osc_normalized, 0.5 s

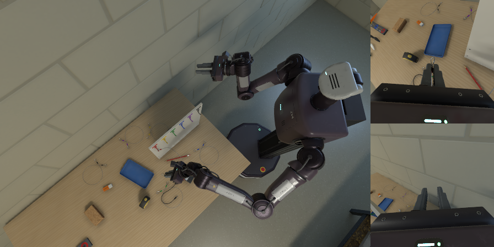R 557 -194 1294, 93 -16 -34, -17 -98 0, 22. L 716 293 992, 70 11 -71, -23 -90 -36, 5. Base. Camera 604 356 2186, 1 -29 -96, -100 -2 -1

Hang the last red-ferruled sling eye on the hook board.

[0.000, 0.000, 0.000, 0.000, 0.000, 0.000, 0.60, -0.099, -0.068, 0.530, 0.269, -0.164, -0.478, 1.00, 0.000, 0.000, 0.000]
